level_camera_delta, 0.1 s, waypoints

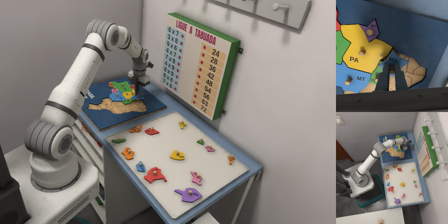R -82 754 1241, 0 100 0, 83 0 -56, 10. Camera 1580, 6 57 82, 99 -10 0

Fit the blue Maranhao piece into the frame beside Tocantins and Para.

R500515500500501500490
